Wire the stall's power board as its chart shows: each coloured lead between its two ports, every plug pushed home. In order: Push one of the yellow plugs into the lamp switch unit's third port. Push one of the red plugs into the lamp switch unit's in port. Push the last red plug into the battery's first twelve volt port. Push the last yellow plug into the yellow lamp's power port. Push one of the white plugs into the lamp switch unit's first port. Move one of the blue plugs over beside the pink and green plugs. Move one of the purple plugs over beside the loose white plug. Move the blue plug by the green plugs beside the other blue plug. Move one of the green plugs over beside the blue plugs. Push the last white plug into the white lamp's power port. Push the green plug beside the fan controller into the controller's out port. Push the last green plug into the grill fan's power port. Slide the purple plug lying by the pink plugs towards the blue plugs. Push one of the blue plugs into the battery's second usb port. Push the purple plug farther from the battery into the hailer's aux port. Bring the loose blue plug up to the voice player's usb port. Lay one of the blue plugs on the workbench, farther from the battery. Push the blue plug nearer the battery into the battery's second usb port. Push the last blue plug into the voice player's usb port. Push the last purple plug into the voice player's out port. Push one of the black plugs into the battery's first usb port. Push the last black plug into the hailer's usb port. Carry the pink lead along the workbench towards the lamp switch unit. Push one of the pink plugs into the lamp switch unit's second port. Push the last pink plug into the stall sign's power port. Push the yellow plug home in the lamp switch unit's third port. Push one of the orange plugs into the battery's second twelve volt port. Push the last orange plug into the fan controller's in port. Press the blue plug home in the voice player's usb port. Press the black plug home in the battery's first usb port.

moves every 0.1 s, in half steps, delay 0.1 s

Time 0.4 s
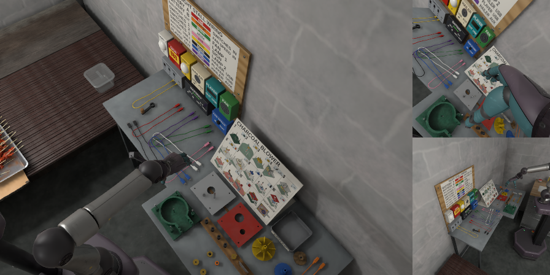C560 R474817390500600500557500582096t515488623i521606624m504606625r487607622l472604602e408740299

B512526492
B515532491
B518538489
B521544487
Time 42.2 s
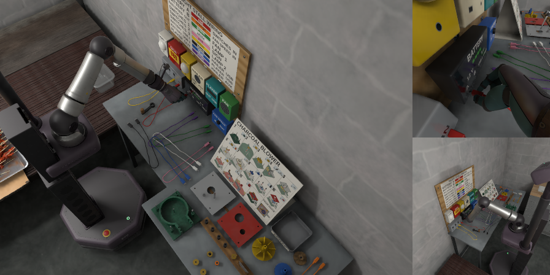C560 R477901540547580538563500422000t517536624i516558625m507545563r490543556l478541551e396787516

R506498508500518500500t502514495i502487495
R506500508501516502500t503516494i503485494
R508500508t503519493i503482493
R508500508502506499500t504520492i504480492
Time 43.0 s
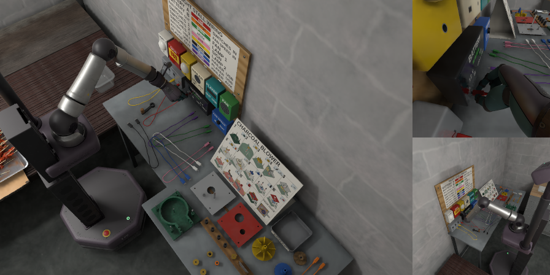C560 R478901541551580533554500416000t514539623i518559625m507545563r490543556l478541551e398789515

hold
hold
R504498505500500500500t508528487i506471486
R505498507t508529486i507469485
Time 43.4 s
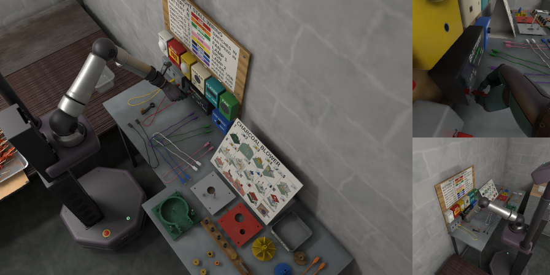C560 R478901541551580533554500416000t515538624i516559625m507545563r490543556l478541551e398789515

R508498510500502500500i507469484
R509500511
R510500513503504501500
R510500513
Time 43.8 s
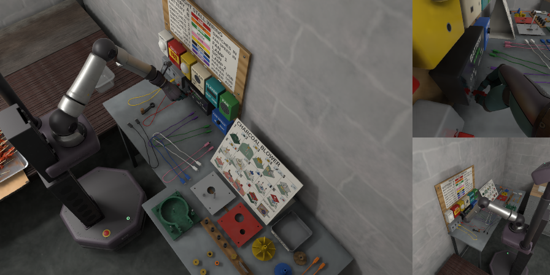C560 R478901542551580532553499415000t515539623i516559625m507545563r490543556l478541551e398789515

R512500514502502499500
R512500512
hold
R508498510502500499500
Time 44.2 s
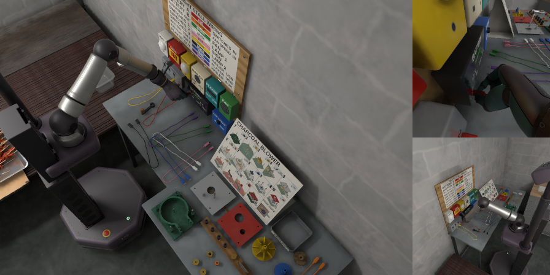C560 R479901542552580531551500414000t515539623i516559625m507545563r490543556l478541551e399790515

hold
hold
hold
R503498503t505515495i503483494
R501498497500498500500t501500500i500499500
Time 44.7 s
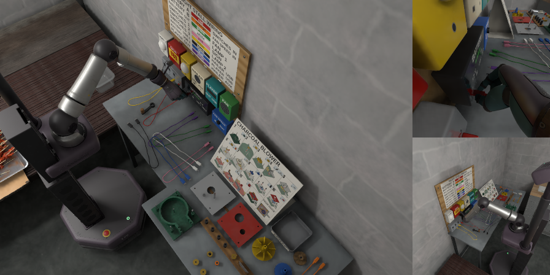C560 R479901542552580530551500414000t514539623i516559625m507545563r490543556l478541551e399790515

R500500494501490497500t500498500i500502500
R499498492503482497500t500496500i500503500
R487484484503482497500t500496500i500503500
R470466476
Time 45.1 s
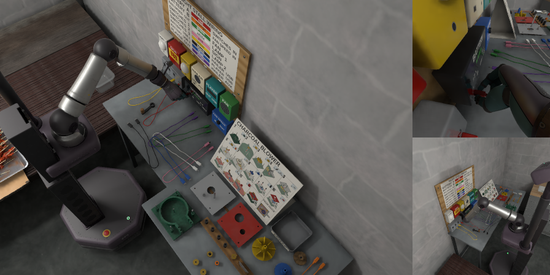C560 R479902542551579533554500416002t514536623i515562626m507545563r490543556l478541551e398789516

R450452478t501496500i500500499m500500502r500499502l500499502
R430446488t501496501m500499507r500498506l500498505e450440488
R419460523500498500500m500499505r500499505l500499504e448458500
R412476560500496500500i499500500m500499507r500499502l501498503e451482512
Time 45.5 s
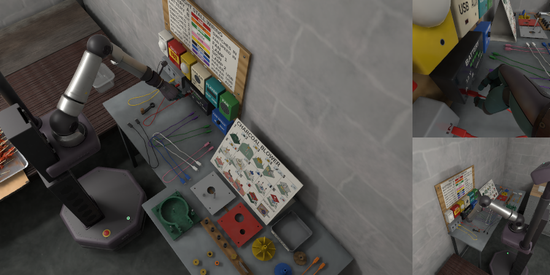C560 R473896540550579536559500419007t515532624i516564625m507545565r490542558l478540553e393782514

R411494589t500499500m499500505r500500502l501499504e459502521
R412502601500496500500m499500505l501500504e464516528
R422512604r500500502e471530534
R435520603500496500500r500500502e476542536
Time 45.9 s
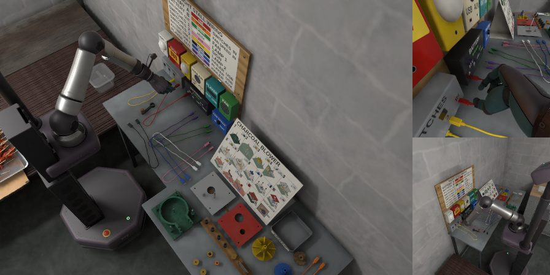C560 R459893551549579537560500420009t515530624i515564625m506544573r490541562l479539558e386780516

R456528588r500500502
R479532563r500500502
R493524535
Rr500499501
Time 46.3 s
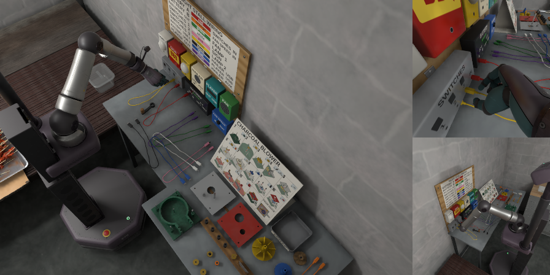C560 R451897566549579537561499421009t515530624i515564625m506544574r490541565l479539559e383787522

hold
R500500500
hold
hold
R509512505501498502500
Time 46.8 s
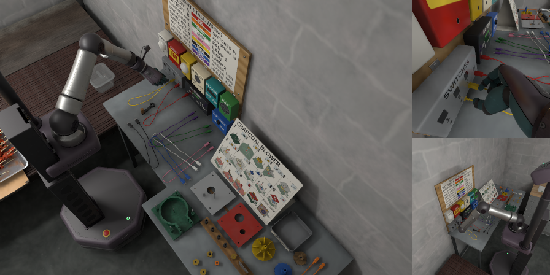C560 R451899568549579538562500421009t515530624i515564625m506544574r490540566l479539559e383789523

R515526511
R524542516
R527546519502498499500
R529548518i499503501
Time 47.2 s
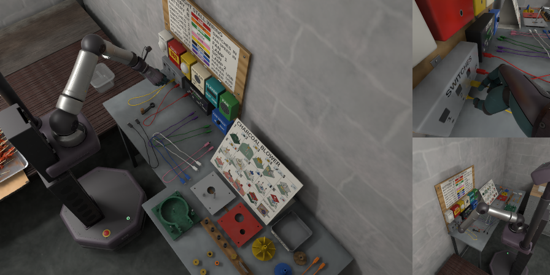C560 R452902570548579538562500422008t515530624i516561624m506544574r490540566l479539559e385792524

R533544521i499506502
R530538514i499508502
R527530508i498511502
R524522501i498511502
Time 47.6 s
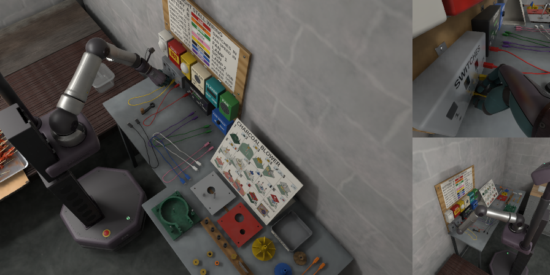C560 R455908574548579539563500422006t515530624i516558624m506543574r490540566l479539559e387800526

R521514498501498502500i498512502m500500501
R521512498i498513502
Ri498513501
Ri498513501m500501501
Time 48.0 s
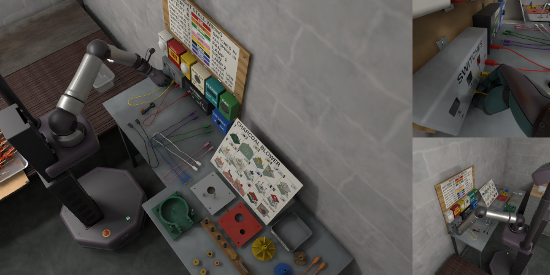C560 R455910575549579538562499421007t515530624i516560625m506543574r490540566l479539559e387803527

Ri498513501
hold
Rt500504500i499509501
Rt500505500i499503500m500500499
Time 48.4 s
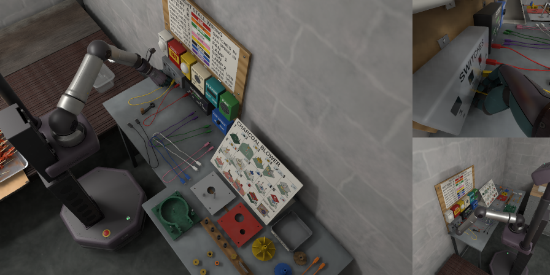C560 R456911576549579538562499421008t515530624i515562625m507544575r490540566l479539559e388804527

Rt500505500i500502500
Rt500504500i500502501
Rt500504500
R518504492t500504500
